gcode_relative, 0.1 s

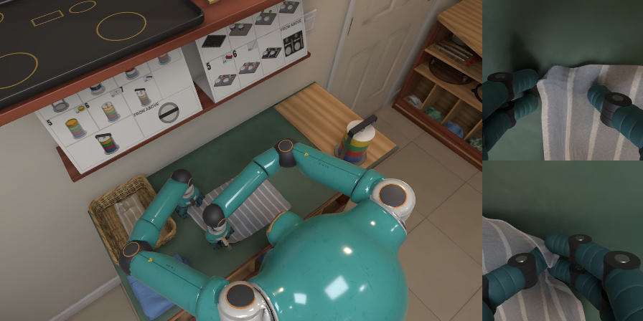R 312 155 41, 0 0 -100, -5 100 0, 0, tips 0 -16 143, 12 -6 143, -12 -6 144. L 500 176 17, 1 0 -100, 10 -100 0, 40, tips 0 29 145, 12 -28 147, -12 -28 146. Base. Camera -70 280 1148, 48 -29 -83, -55 -84 -3

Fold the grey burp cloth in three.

T2 G91 G1 X0.0 Y0.0 Z0.0 A0.0 B0.0 C0.0 S35.3
T2 M100 (thumb) 0.0 -3.1 0.0
T2 M100 (index) 0.0 3.9 -0.1
T2 M100 (middle) 0.0 2.8 0.0
